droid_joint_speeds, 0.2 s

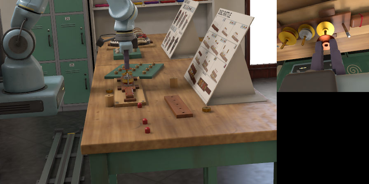R joints -7 24 -18 128 6 34 -30, 440 -50 97, 0 0 -100, 0 -100 0, 12. Torso joints 505. Base. Camera 392 -1677 405, 5 97 -25, 100 -7 -6

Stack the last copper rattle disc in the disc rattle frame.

[0.03, 0.05, 0.03, 0.02, 0.06, -0.09, -0.01, 1.00, 0.000, 0.000, 0.000, 0.00]
